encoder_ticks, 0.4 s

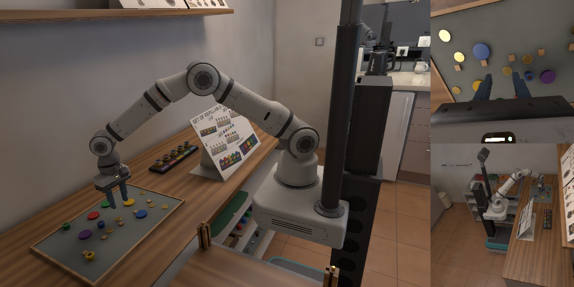R joints -38 47 76 0 57 44, 575 396 85, 0 0 -100, 12 99 0, 40. Torso joints 484. Base. Camera -134 900 625, 47 -79 -40, -87 -48 -8
1621,2585,2911,2047,2697,2551,40,484,0,0,2048

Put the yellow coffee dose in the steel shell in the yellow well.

1527,2666,2752,2047,2775,2638,40,484,0,0,2048
